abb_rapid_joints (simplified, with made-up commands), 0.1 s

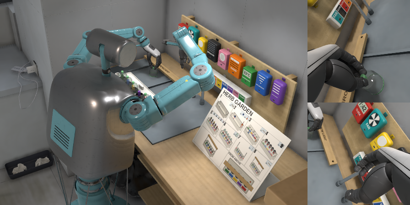R joints 130 23 -89 89 87 -75 47, 586 -33 257, 0 0 -100, 92 38 0, 45, tips 15 17 125, 23 77 125, 6 77 125. L joints 110 46 -98 65 121 -61 -48, 654 275 84, 0 0 -100, -51 86 0, 5, tips 16 -37 125, 24 -59 126, 7 -56 126. Torso joints 173. Base. Camera -689 -1196 1193, 56 61 -57, 74 -67 1
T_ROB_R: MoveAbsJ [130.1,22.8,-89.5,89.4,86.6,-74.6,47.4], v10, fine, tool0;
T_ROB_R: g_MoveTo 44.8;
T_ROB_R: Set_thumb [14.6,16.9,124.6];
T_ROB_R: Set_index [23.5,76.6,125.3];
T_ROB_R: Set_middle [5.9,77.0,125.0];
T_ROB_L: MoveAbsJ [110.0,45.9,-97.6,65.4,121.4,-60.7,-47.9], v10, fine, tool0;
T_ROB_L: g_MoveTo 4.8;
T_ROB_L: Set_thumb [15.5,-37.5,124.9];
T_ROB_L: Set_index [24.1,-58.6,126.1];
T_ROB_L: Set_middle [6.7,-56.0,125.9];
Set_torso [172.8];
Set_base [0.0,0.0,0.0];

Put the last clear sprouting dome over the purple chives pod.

T_ROB_R: MoveAbsJ [127.0,25.6,-88.4,80.8,89.3,-72.2,31.5], v400, fine, tool0;
T_ROB_R: g_MoveTo 45.2;
T_ROB_R: Set_thumb [14.7,16.7,124.6];
T_ROB_R: Set_index [23.5,76.6,125.2];
T_ROB_R: Set_middle [5.9,77.4,125.0];
T_ROB_L: MoveAbsJ [114.2,49.3,-98.9,76.9,122.4,-62.0,-46.4], v500, fine, tool0;
T_ROB_L: g_MoveTo 0.0;
T_ROB_L: Set_thumb [16.4,-47.2,122.0];
T_ROB_L: Set_index [22.6,-52.1,123.6];
T_ROB_L: Set_middle [5.8,-51.4,123.7];
